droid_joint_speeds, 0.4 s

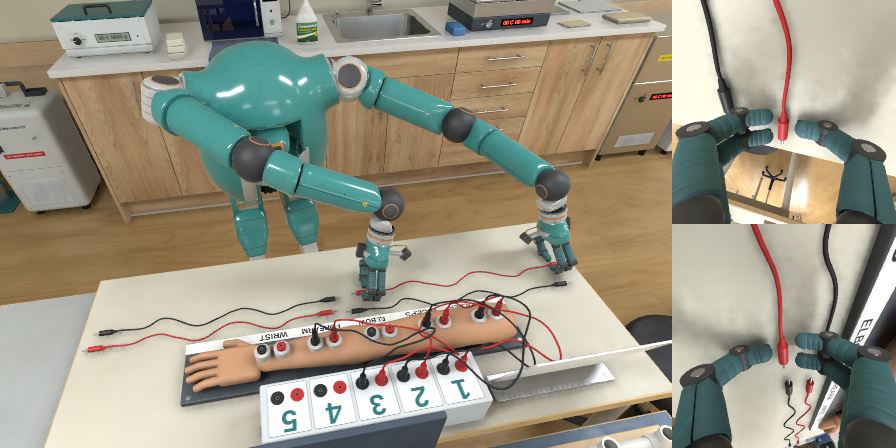R joints 114 -3 -98 45 89 -81 82, 518 127 6, 19 -26 -95, 97 -12 23, 22, tips 0 -20 129, 12 19 131, -12 19 130. L joints 57 67 -24 54 60 -73 -13, 587 612 5, 24 19 -95, -97 13 -22, 21, tips 0 19 130, 12 -18 130, -12 -18 130. Torso joints 425. Base. Camera 1084 -121 780, -71 22 -67, 31 95 -1

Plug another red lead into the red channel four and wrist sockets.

[-0.02, -0.01, 0.00, -0.03, -0.01, 0.01, -0.01, 0.91, 0.000, 0.014, 0.001, 0.000, -0.012, 0.000, 0.000, -0.013, 0.001, 0.02, -0.03, -0.01, -0.06, -0.01, 0.02, -0.03, 0.92, 0.000, -0.013, 0.000, 0.000, 0.013, 0.000, 0.000, 0.013, 0.000, 0.000, 0.000, 0.000, 0.000]
